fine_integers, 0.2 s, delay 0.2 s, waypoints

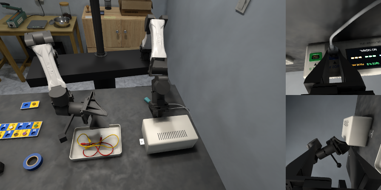R 616 -36 162, 31 95 1, -1 1 -100, 75. L 575 204 51, 57 -6 -82, 12 99 2, 21. Camera 974 -33 657, -66 25 -71, 28 96 8
61574,-3580,16215,-15479,2511,-2389,7500,57489,20427,5085,1616,25230,-300,2102

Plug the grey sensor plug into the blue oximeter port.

61613,-3590,16180,-15456,2408,-2308,7500,57785,20401,5063,1540,25257,-296,1201
